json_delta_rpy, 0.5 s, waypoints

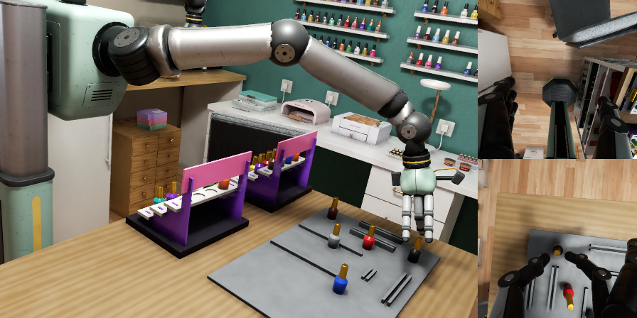R 414 -884 967, 6 -34 -94, -99 -17 0, 23, tips 0 -21 145, 23 102 129, 0 20 147, -23 103 129. L 585 79 1158, 0 0 -100, 0 -100 0, 126, tips 0 76 145, 23 -74 147, 0 -74 147, -23 -74 147. Base. Camera -591 -1035 1397, 77 54 -34, 61 -78 14

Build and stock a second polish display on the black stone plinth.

{"right": {"position": {"x": 0.5, "y": -1.7, "z": -39.0}, "grip": 0.19, "thumb": {"thumb_x": 0.0, "thumb_y": -1.0, "thumb_z": 0.0}, "index": {"index_x": 0.0, "index_y": -0.7, "index_z": 0.8}, "middle": {"middle_x": 0.0, "middle_y": 0.7, "middle_z": -0.1}, "ring": {"ring_x": 0.0, "ring_y": 0.2, "ring_z": 0.0}}, "left": {"position": {"x": 0.2, "y": -0.6, "z": -0.1}}, "base": {"forward": 0.2, "left": 0.0, "turn_left": 0.0}}
